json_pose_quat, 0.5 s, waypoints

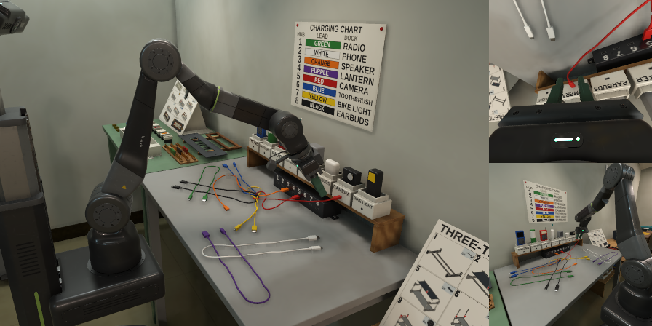R 613 -240 141, 48 -17 -86, 32 95 0, 28. Base. Camera -68 -1038 610, 44 82 -36, 88 -47 1
{"arm": {"position": [0.613, -0.240, 0.141], "rotation": [0.259, 0.158, 0.952, -0.044], "gripper": 0.028}, "base": [0.000, 0.000, 0.000]}

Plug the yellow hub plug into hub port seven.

{"arm": {"position": [0.553, -0.203, 0.119], "rotation": [0.223, 0.465, 0.848, -0.122]}}
